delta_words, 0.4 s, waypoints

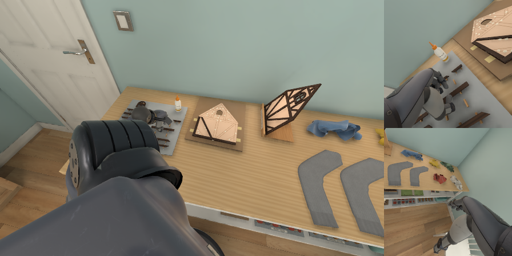R 505 243 -317, 0 100 0, 82 0 58, 96, tips 15 -12 123, 21 106 124, 4 106 125, -13 107 122, -28 104 102. L -149 620 529, 2 100 4, -26 5 -96, 7, tips 17 -31 107, 18 -63 108, 7 -43 74, -10 -40 66, -21 -39 59. Base. Head 55 50. Camera 652, 0 77 64, 100 0 0

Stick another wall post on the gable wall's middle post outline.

R right 1 L left 6 down 8 tipaway 1 ccw 3 tipleft 1 open 1t500500500i500500500m500500500r500500500l500500500 B500500500 E495499
